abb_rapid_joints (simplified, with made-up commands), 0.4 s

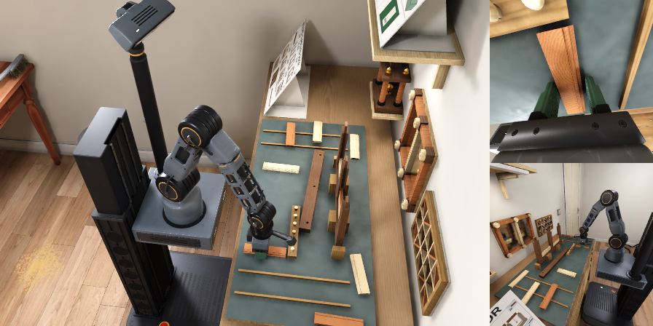R joints 21 17 134 0 29 -21, 358 -116 28, 0 0 -100, 0 -100 0, 46. Torso joints 502. Base. Camera 477 -956 1322, -13 68 -72, 99 16 -3
MoveAbsJ [21.1,17.1,134.1,-0.4,28.8,-21.0], v10, fine, tool0;
g_MoveTo 45.9;
Set_torso [501.6];
Set_base [0.0,0.0,0.0];

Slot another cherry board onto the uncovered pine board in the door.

MoveAbsJ [21.1,17.2,134.2,-0.4,28.7,-21.0], v10, fine, tool0;
g_MoveTo 26.9;
